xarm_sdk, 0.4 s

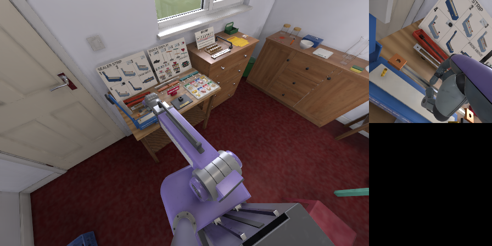R 667 134 102, 1 -2 -100, 97 24 1, 0, tips 18 36 105, 19 58 104, 7 33 70, -8 28 64, -17 31 56. Base. Camera 19 142 831, 49 -23 -84, -43 -90 0
arm.set_servo_cartesian([667.0, 134.3, 102.4, 179.7, 1.0, 103.9])
arm.set_gripper_position(0)
arm.move_thumb(17.6, 36.0, 104.5)
arm.move_index(18.9, 58.2, 103.8)
arm.move_middle(7.0, 32.8, 70.3)
arm.move_ring(-7.7, 28.4, 63.8)
arm.move_little(-17.0, 30.6, 56.1)
base.move(0.0, 0.0, 0.0)

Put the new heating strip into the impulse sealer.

arm.set_servo_cartesian([650.9, 138.3, 91.8, 180.2, 0.8, 103.0])
arm.move_thumb(17.7, 42.9, 100.7)
arm.move_index(19.9, 52.6, 100.2)
arm.move_middle(6.9, 32.9, 70.3)
arm.move_ring(-7.8, 28.5, 62.5)
arm.move_little(-16.6, 30.6, 56.6)
base.move(-0.1, -0.1, 0.0)
